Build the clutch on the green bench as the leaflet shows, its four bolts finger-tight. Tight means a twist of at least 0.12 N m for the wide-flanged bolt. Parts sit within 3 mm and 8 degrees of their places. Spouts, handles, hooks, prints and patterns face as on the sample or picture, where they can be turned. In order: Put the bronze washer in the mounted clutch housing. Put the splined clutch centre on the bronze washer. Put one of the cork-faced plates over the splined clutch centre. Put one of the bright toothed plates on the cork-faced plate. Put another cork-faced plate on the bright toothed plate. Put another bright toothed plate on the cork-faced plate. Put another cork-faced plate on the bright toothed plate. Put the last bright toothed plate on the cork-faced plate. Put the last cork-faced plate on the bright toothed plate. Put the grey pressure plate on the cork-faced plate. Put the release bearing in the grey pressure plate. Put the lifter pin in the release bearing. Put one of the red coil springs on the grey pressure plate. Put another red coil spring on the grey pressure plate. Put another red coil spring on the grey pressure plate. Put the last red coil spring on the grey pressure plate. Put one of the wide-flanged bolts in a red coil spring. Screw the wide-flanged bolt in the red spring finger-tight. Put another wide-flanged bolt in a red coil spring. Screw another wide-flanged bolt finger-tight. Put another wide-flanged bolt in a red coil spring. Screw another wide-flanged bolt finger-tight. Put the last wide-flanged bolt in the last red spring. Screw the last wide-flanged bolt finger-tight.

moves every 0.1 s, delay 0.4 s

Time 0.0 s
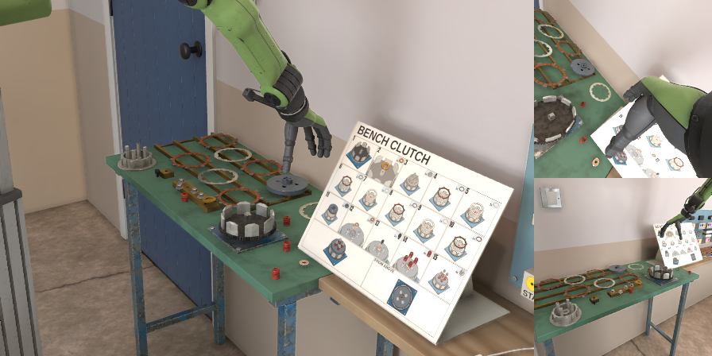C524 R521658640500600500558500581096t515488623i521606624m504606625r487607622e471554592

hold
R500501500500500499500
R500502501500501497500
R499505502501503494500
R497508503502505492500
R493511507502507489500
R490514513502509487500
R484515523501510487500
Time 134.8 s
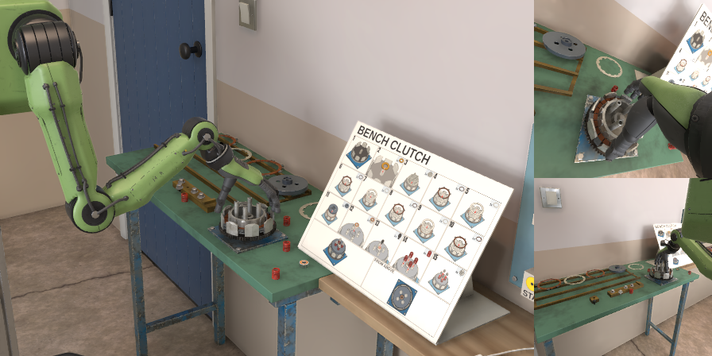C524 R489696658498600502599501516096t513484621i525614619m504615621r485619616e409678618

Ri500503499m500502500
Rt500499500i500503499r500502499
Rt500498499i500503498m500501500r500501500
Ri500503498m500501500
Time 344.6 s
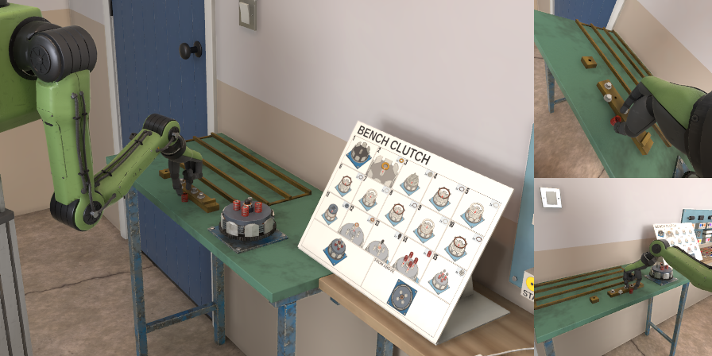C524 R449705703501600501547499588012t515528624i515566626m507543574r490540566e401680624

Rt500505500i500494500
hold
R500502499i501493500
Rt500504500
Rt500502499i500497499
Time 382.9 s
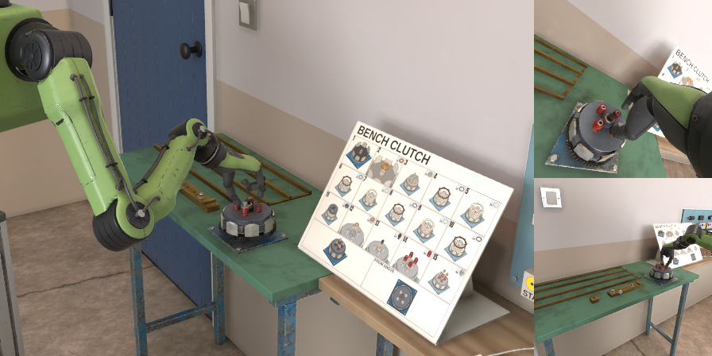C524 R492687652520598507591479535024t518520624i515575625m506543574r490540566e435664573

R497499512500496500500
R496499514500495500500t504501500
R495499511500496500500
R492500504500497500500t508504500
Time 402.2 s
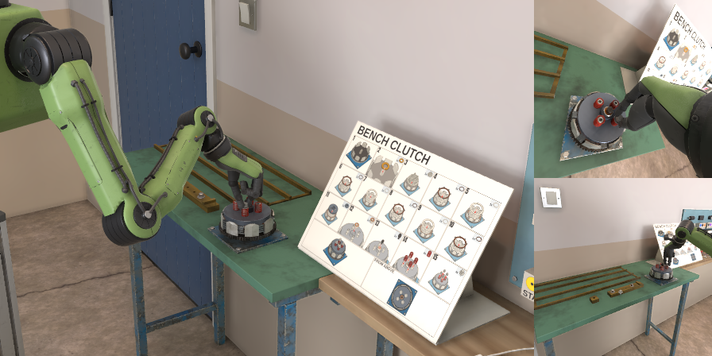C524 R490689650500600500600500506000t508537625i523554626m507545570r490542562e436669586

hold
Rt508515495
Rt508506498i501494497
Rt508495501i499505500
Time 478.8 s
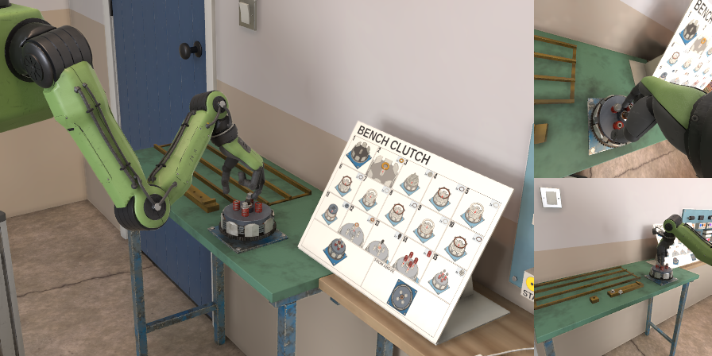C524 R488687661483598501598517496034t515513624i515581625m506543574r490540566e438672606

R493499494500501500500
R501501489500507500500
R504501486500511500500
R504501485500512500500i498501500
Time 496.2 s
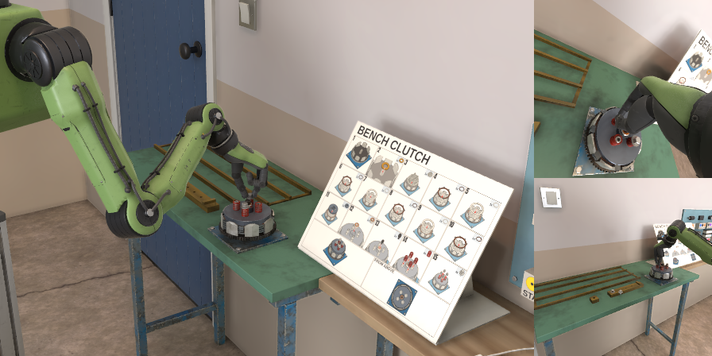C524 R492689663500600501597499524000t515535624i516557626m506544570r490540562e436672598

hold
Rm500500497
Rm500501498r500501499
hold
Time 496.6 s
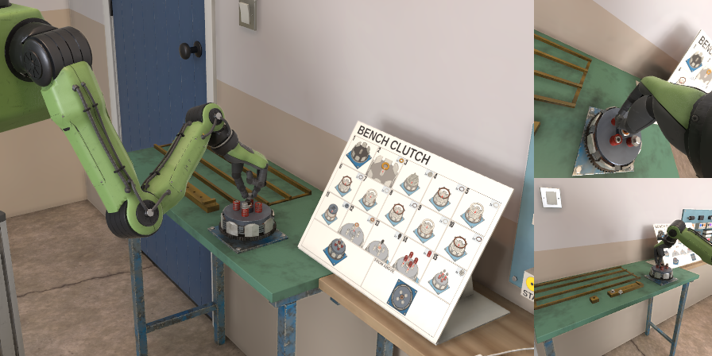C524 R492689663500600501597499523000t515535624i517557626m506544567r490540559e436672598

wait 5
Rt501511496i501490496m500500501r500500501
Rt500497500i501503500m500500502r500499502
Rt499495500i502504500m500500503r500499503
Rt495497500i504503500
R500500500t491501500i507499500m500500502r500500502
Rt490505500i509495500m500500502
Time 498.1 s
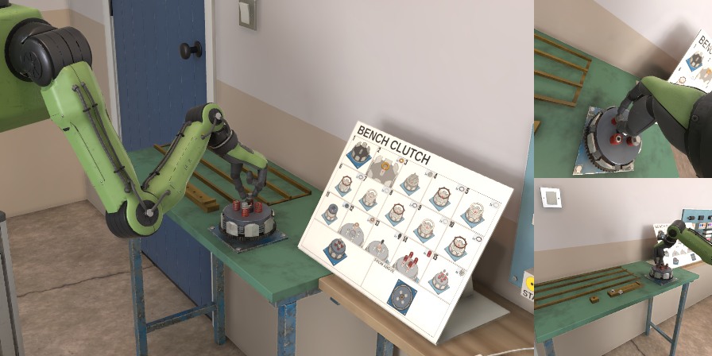C524 R492690663500600501597500523006t510532624i522560626m507545566r490541559e435672598

Rt515509498i495489496
Rt515510498r500500501
Rt512512496i496489495
Rt509514495i496487494m500500501
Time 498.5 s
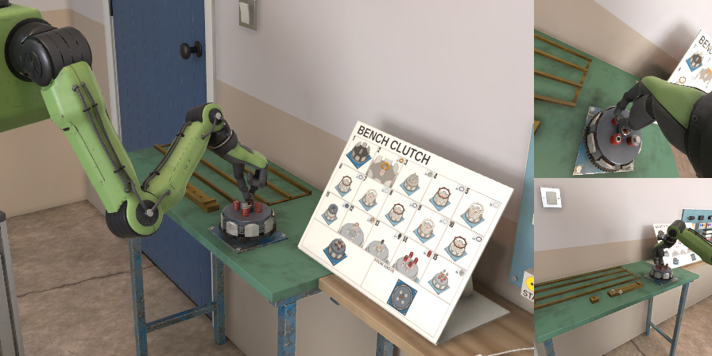C524 R492689663500600501597500523000t506539624i525552625m507545569r490541561e435672598

Rt509515494i496486493
Rt507517493
hold
Rt501512494
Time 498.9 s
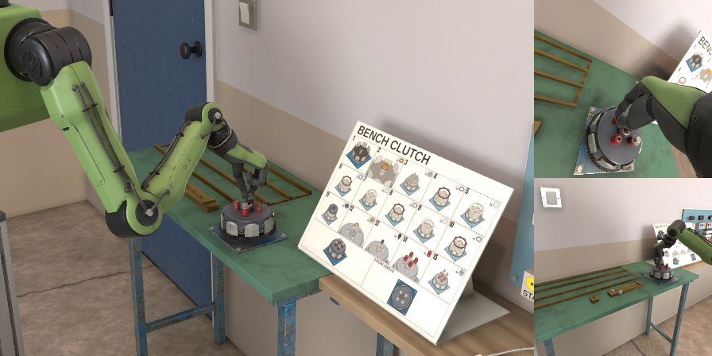C524 R492689664500600501597500524000t513537626i523553626m507545569r490541562e435673598

hold
Rt496493501i499505501
Rt496490501i498508501
Rt496489501i498509501
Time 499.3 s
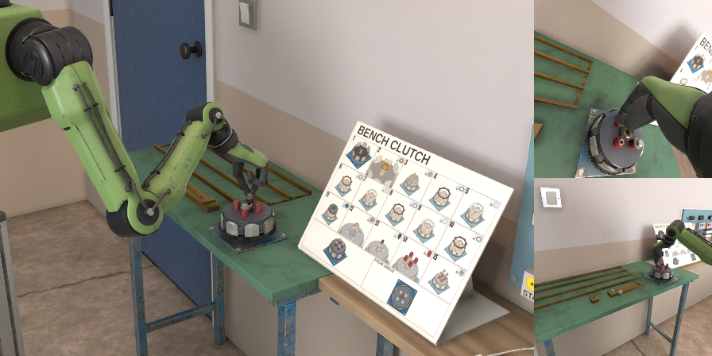C524 R492689665500600501597499524000t521542623i517552625m506545570r490541562e435673599

Rt495494500i502505500
Rt491499500i507500500
Rt488504500i510496500
Rt489506500i509494500
Rt497508500i504493499
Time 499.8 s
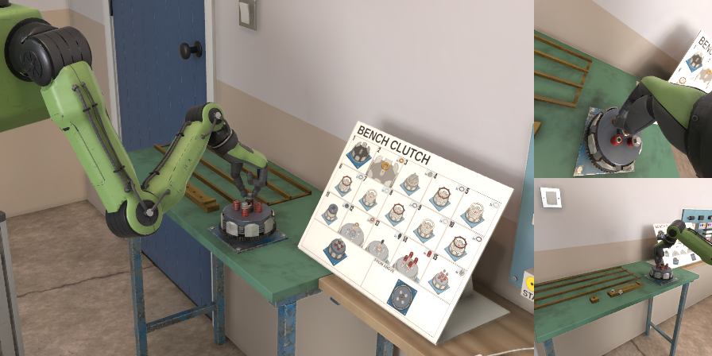C524 R492689663500600501597499523005t518533624i516560626m507545570r490541562e435672598

Rt506511499i497489497
Rt512515497i493484494
Rt515509498i494488496
hold
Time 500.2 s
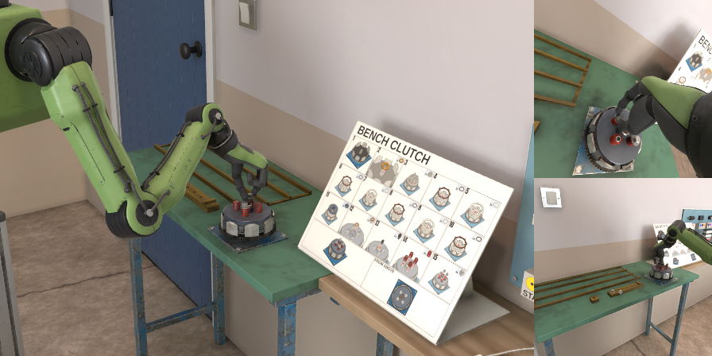C524 R492689663500600500597500523002t505534624i526558626m507545570r490541562e435672598

Rt514511497i496489495
Ri496488494
Rt509515494i496487493
Rt509516493i497486493
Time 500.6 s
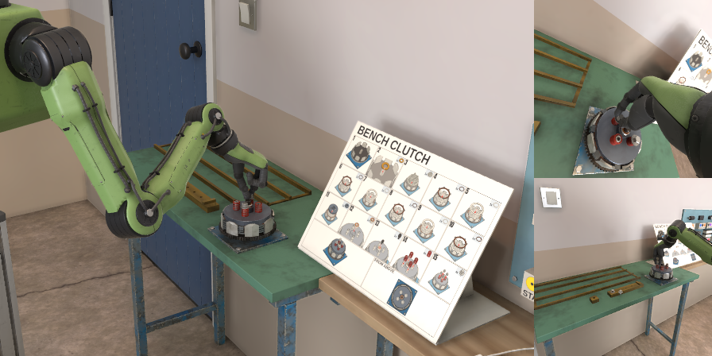C524 R492689663500600501597500523000t508538624i525552625m507545570r490541562e435672598

Rt506517493i498485493
hold
Rt500513494i500486494
Rt496512495
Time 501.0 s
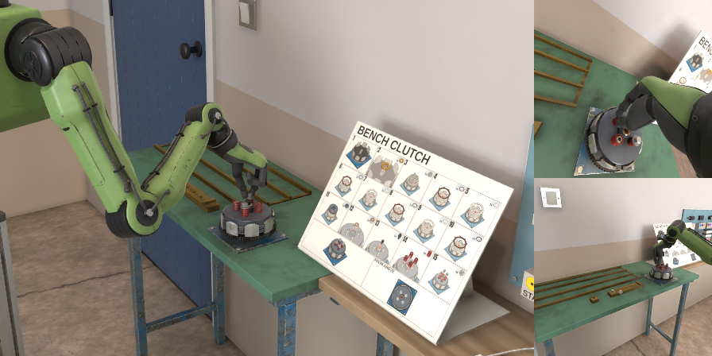C524 R492689664500600501597499524000t516536625i521554626m507545570r490541562e435673599

Rt495505498i500493497
Rt494494501i496504500
Rt494488502i495509501
Rt495489501
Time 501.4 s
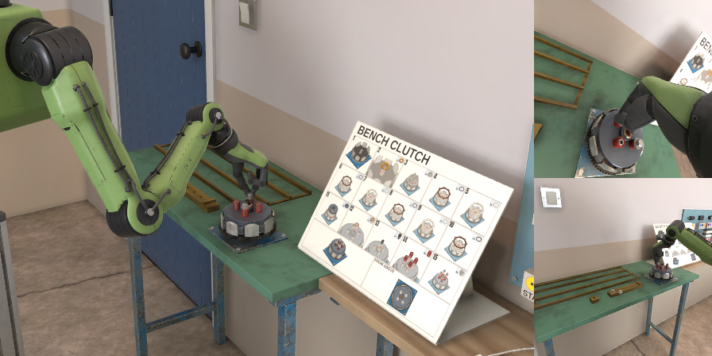C524 R492689665500600501597499524000t522542623i518552625m507545570r490541562e436673599

Rt496493500i499505500
Rt497498500i501501500
Ri502501500
Rt501500500i499500500
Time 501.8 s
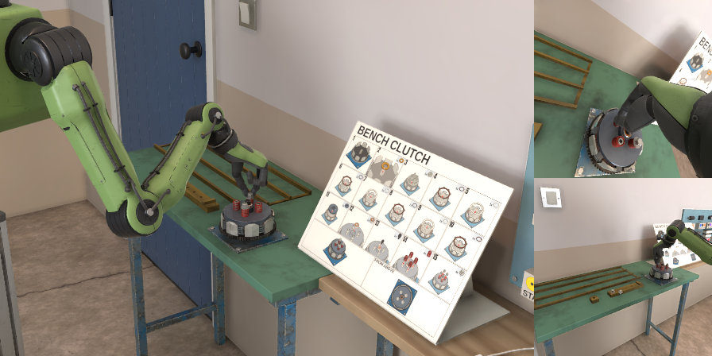C524 R492689664500600501597499524000t520537624i517557625m507545570r490541562e435672599

Rt500501500i499501500m500499503r500499502
Rt499501500m500500502r500499504
Rt499500500i500499500m500499503
Rt499504500i500495500
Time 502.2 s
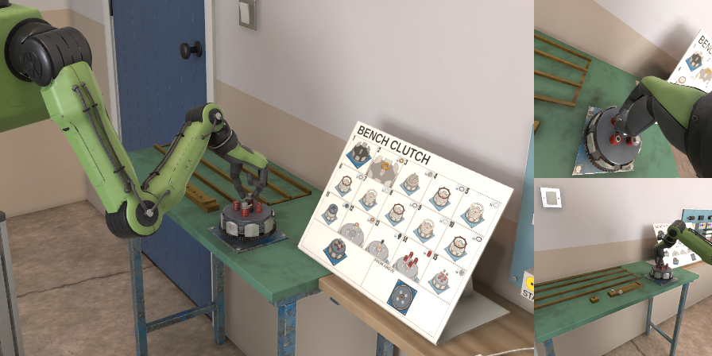C524 R492689663500600500597500523008t516530624i517561626m507545570r490541562e435672598

Ri500495500
Rt500504500i500498500
Rt500504500i500500499
Rt501503499i501494498
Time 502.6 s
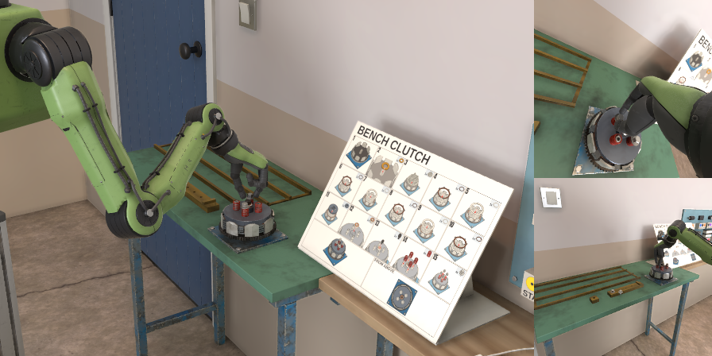C524 R492689663500600500597500523007t515531624i516562626m507544573r490540566e435672598

Rt501509497i502488496m500500498r500500498
Rt502515494i503482494m500500497r500500497
Rt502516494m500500497r500500497
Ri503483494m500500497r500500497
Rm500500497r500500497
Rm500500497r500500497
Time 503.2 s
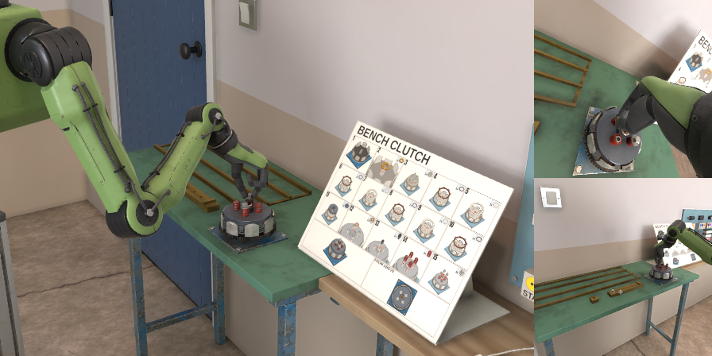C524 R492689663500600501597500523001t515535624i516558625m507544573r490540566e436672598

Rm500500497r500500497
hold
Rm500500497r500501497
hold
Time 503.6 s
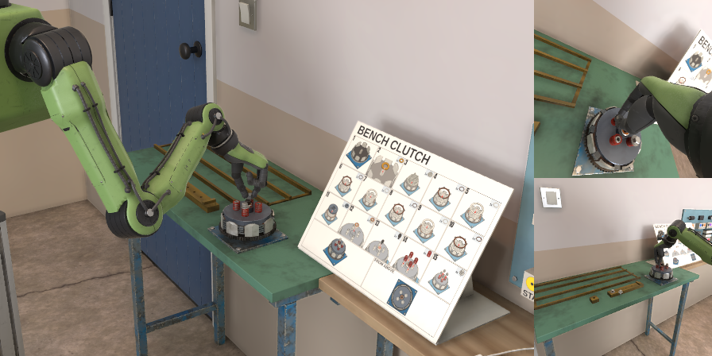C524 R492689663500600501597499523000t515536624i517557625m507544569r490540561e436672598

hold
Rm500501498r500501499
hold
hold
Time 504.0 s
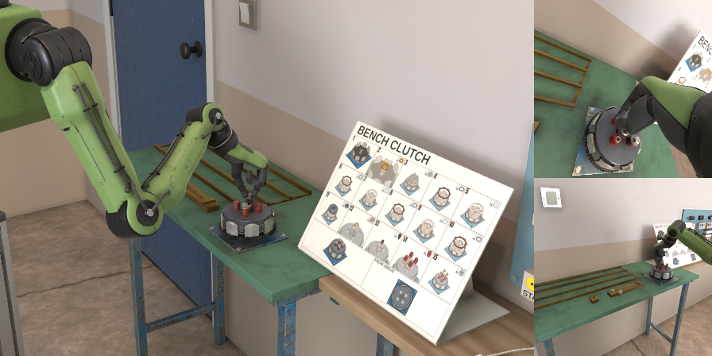C524 R492689663500600501597499523000t515536624i517557626m507544566r490541558e436672598

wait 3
Rt502515495i502485495m500500501r500500501
Rt500500499i500500499m500500502
Rt499495500i500505500m500500503r500499502
Rt496496500i503504500r500499502
Rt492500500i507501500m500500502r500499503
Rt490504500i509496500m500500502
Rt492506500i508494500r500500502
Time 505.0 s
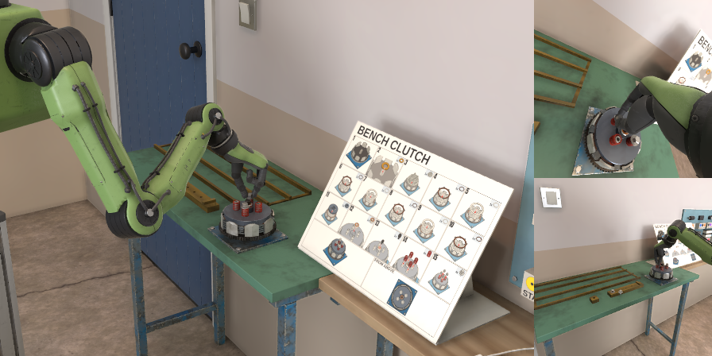C524 R492689663500600501597499523001t516535624i517557626m507545564r490542557e436672598

Rt499507500i502493499
Rt508511499i496489497m500500501
Rt513515497i493484495r500500501
Rt515509498i494488496m500500501
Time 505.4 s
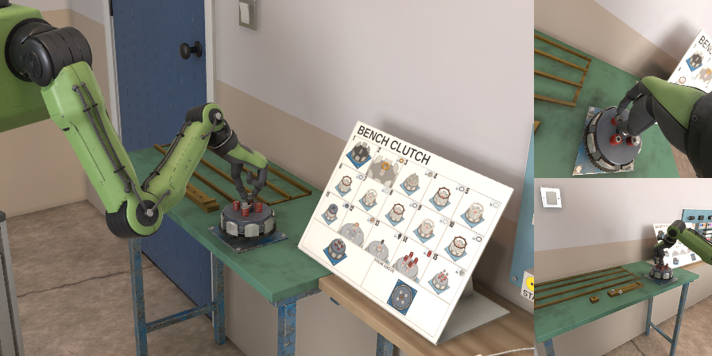C524 R492689663500600500597500523004t508533624i524559626m507545567r490541560e435672598

Rt515509497
Rt514510497i495489495
Rt511514495i496488494m500500501
Rt507515494i497487493
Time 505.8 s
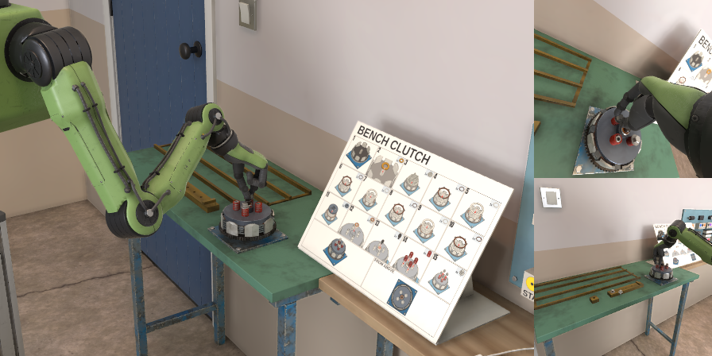C524 R492689663500600501597500523000t507540624i526552625m507545568r490541561e435672598

Rt502513494
Rt501513494r500500501
Rt501513494i500487494
Rt501513494i500486494
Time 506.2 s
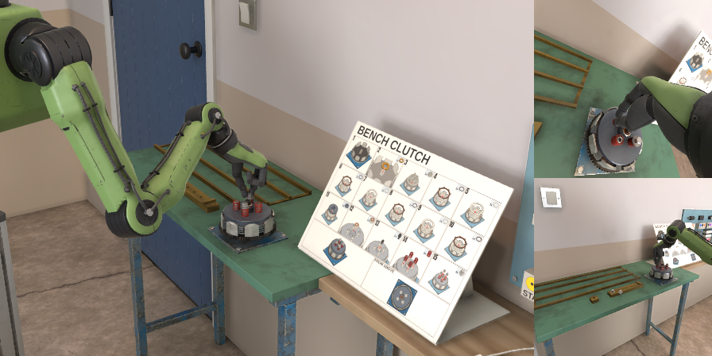C524 R492689664501600501597499524000t520540624i521552625m507545569r490541561e435673599

Rt496494501i497505501
Rt496492501i497507501
Rt497490501i498509501
Rt496493500i500506500
Rt492498500i505501500
Rt489503500i510497500
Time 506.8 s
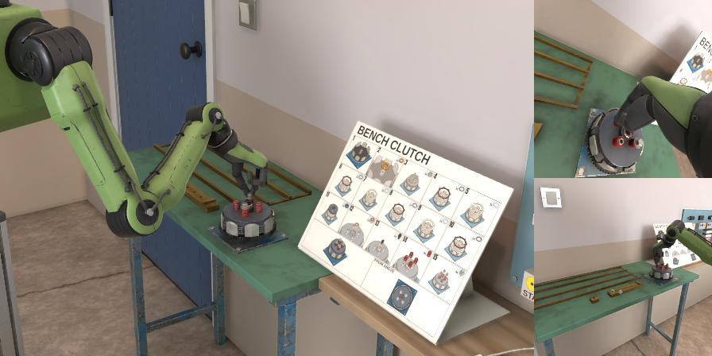C524 R492689665500600501597499524000t521541623i518553625m507545570r490541562e435673599

Rt489506500i510494500
Rt494507500i505493500
Rt503510499i498491498
Rt511513497i494486495
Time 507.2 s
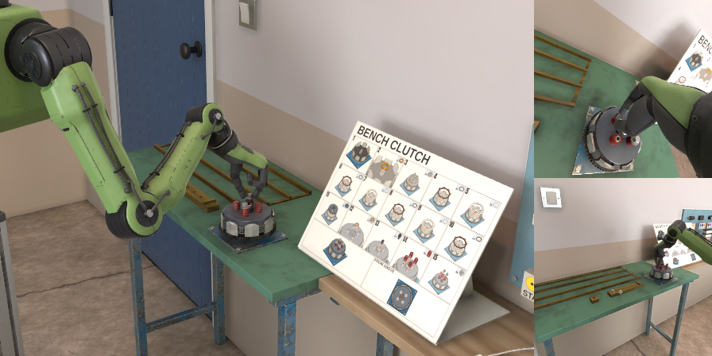C524 R492689663500600501597500523007t515531624i518561626m507545570r490541562e435672598

Rt513515496i493484493
Rt515509498i495489496
Ri497490496
Rt516511497i499490496
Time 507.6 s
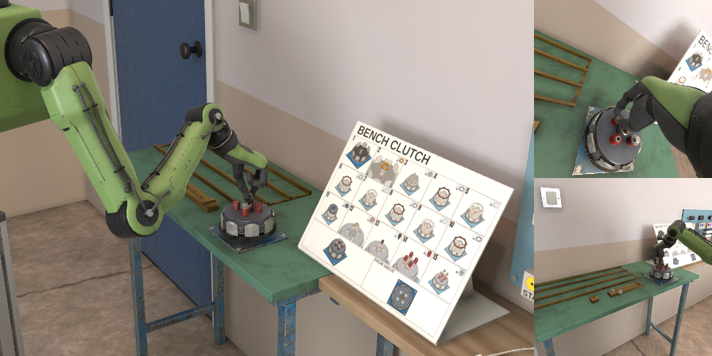C524 R492689663500600501597500523000t506539624i526554626m507545570r490541562e435672598

Ri498489495
Rt508514495i497487494
Rt507515494
Ri498486494
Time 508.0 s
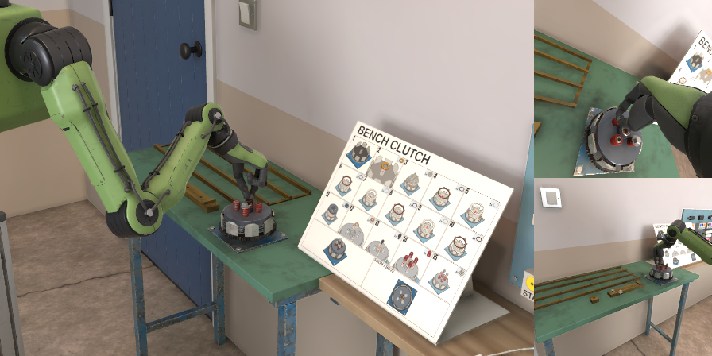C524 R492689664500600501597499524000t507538624i522553626m507545570r490541562e435672598

hold
hold
Rt495509496i500490495
Rt491499499i501500499
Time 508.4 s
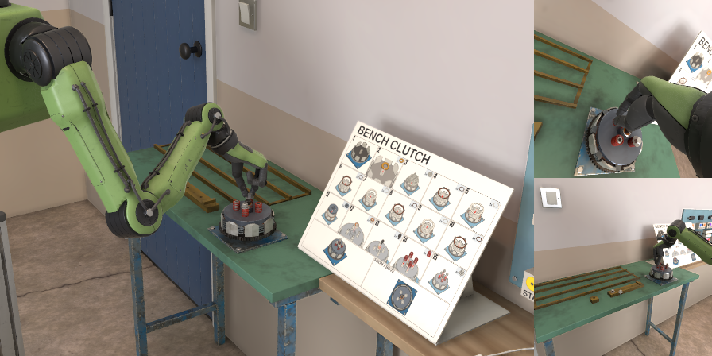C524 R492689664501600501597499524000t522540624i520553625m507545570r490541562e435673599

Rt488491500i502507500
Ri501508501
Rt493494500i499507501
Rt500497500i497503500
Rt503498500i497501500
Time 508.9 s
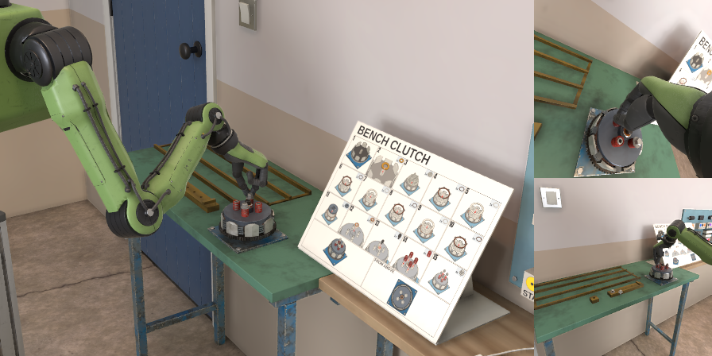C524 R492689664500600501597499524000t522540623i520553625m507545570r490541562e435673599

Rt499500500i501500500
Rt500500501i499500500m500499502r500500501
Rt501500501i497501500m500499504r500499503
Rm499499504r500499503
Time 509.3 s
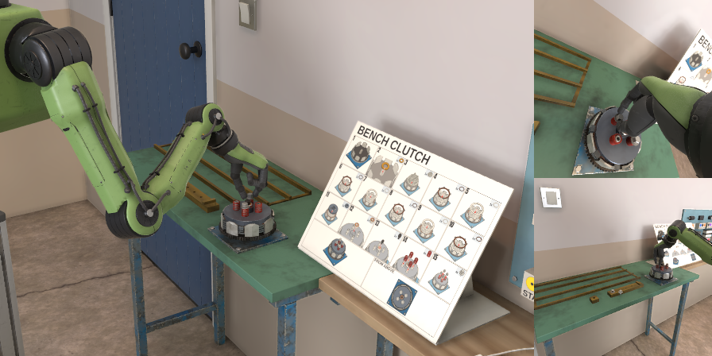C524 R492689663500600501597500523006t512532623i520561625m507545570r490541562e435672598

Rt502505500i498497500
R500500501499499500500m500500501r500500501
R500500502t501505500i500495500
Rt501500500i500498500
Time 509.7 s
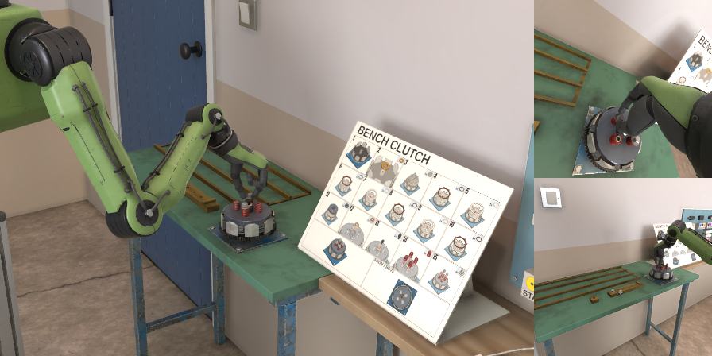C524 R492689663500600500597500523007t513531624i518562625m507544572r490541564e435672598

Rt501508497i501493497m500500499r500500499
R500500500t501509497i501492497m500500498r500500498
R500500500501502501500t501512497i502490497m500500497r500500497
R500500500503507502500t501512497i501490497m500500497
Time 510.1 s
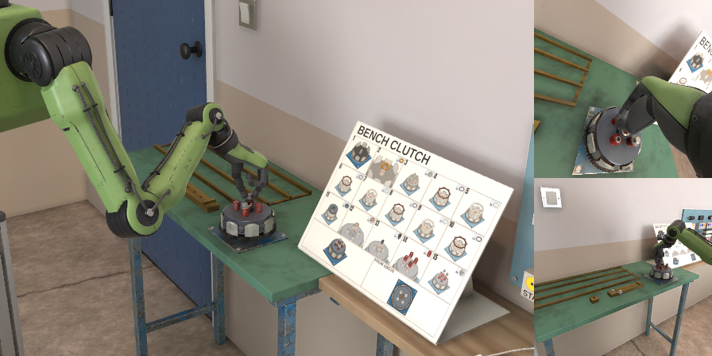C524 R492689664500600500597500524002t515534625i516559626m506544574r490540566e436672599

R500500500506510502500t502513496i502488496m500500497r500501498
R500500500507512502500t502514495i502487495r500501498
R501500499507513503500
R501500499507513503500t504516494i503485494m500500499
R500500500507513503500t505518494i503485494m500500498r500500499
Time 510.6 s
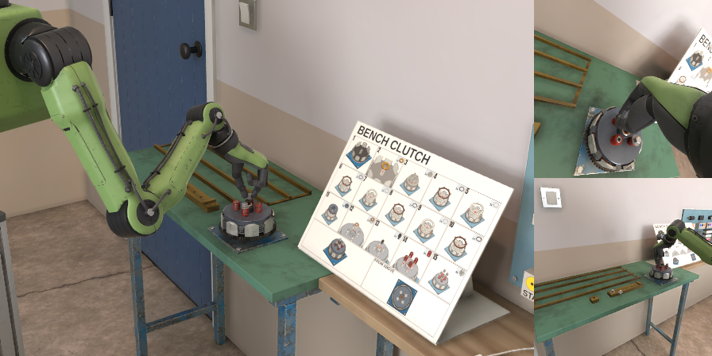C524 R492689664499600502598501520000t514536624i516558625m506544571r490540563e436672599

R500500500507514503500
R501500500507514503500t506520493i502483493
R501500499507515503500
R500500499508515503500t508522491i503481492m500500499r500501499
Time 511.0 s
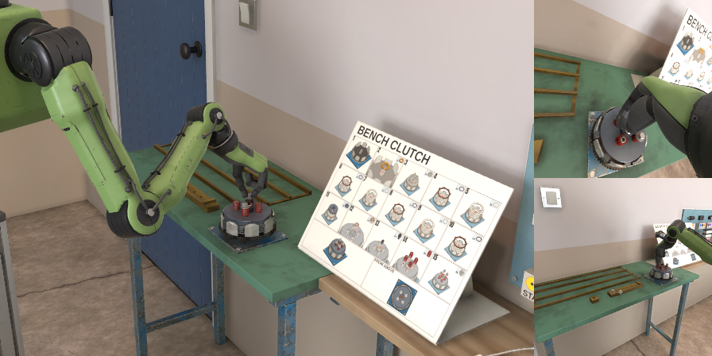C524 R492689664496599512600503502000t513536624i516557625m507544569r490541561e436672598

R500500498508515502500t509523491
R500500499508514502500t509524490i502479491m500500499r500500499
R500499500508512501500t509525490i498479490m500500499r500500499
R500499500508511501500t511526489i499478489
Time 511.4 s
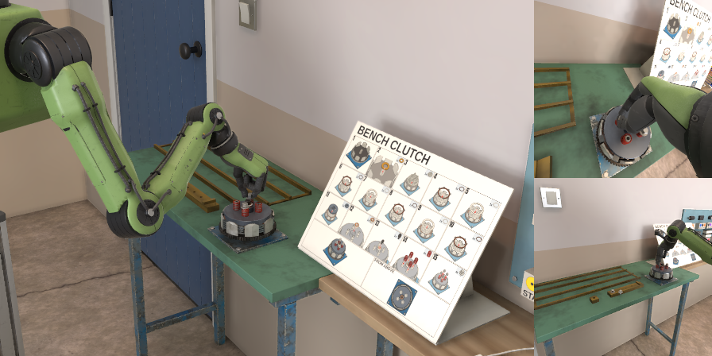C524 R492689664496597524598508482000t511536624i516557625m507544568r490541560e436672598

R500500498507510500500
R498501497506508500500t499520490i503477488m500500499r500500499
Rt497516492i505477488
Rt493490504i499505501m500500505r500499504
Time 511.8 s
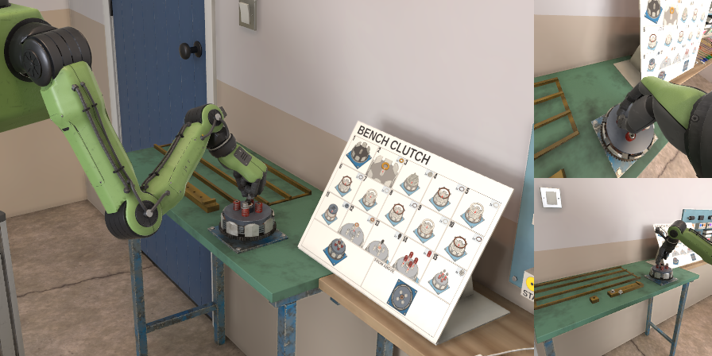C524 R492689664499593536592514464000t514538624i520555625m507544566r490542559e435672597

Rt493494504m500499509r500498508
hold
R499501498t496499500i501497499
Rt497512494i503483494m500500499r500501499
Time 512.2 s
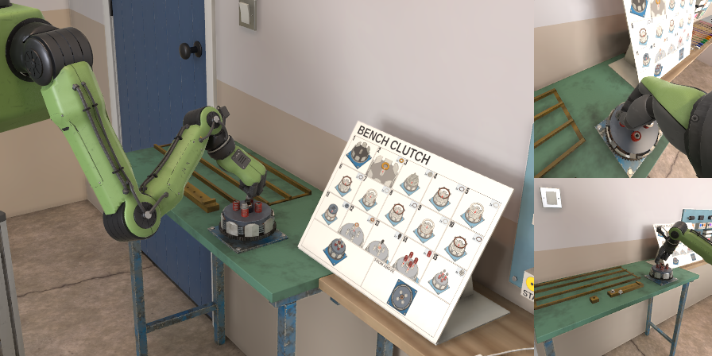C524 R493689664504590544588518456000t522549620i517553624m507544565r490542558e435672595

R500500500500500500500t499525486i505472486m500500497r500500497
Rt500529483i506468482m500500497r500500497
Rt500525485m500500497r500500497
Rm500500497r500500497
